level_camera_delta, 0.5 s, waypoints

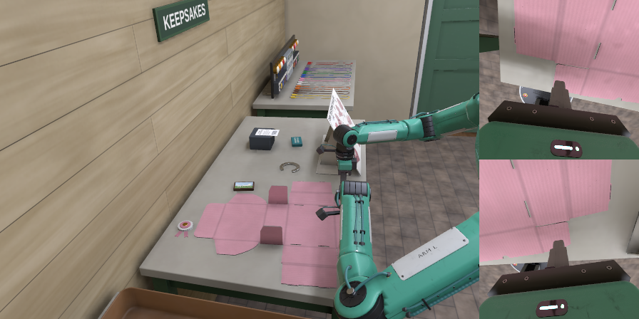R 341 798 1249, -1 100 -3, 19 3 98, 0. L 273 802 886, -1 100 2, 19 -2 98, 0. Base. Camera 861, -4 46 89, 100 8 0

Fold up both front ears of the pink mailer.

R508550541504500499501 L494546469499500500501 B500500500
